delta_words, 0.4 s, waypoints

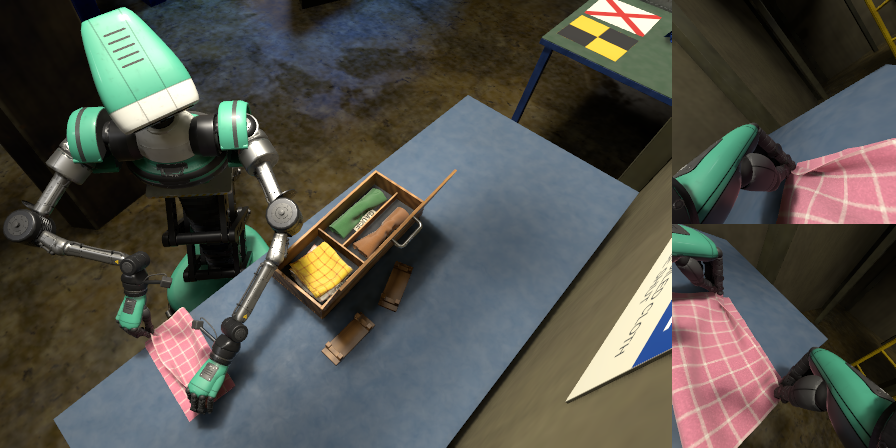R -515 1216 455, 13 99 -9, -31 -4 -95, 0, tips 17 46 125, 16 56 127, 4 43 124, -13 47 122, -28 49 110. L -343 1215 255, -23 86 -45, 38 51 78, 0, tips 13 -47 122, 23 -47 125, 4 -46 125, -12 -47 122, -27 -49 109. Base. Camera 2069, 2 82 57, 100 -2 0

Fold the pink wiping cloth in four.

R left 2 down 1 near 1 open 1t500522491i503480493m500497498r500500500l500500500 L left 1 down 2 near 2 tipaway 0t504486494i497511496m501506498r500499500l500500500 B500500500
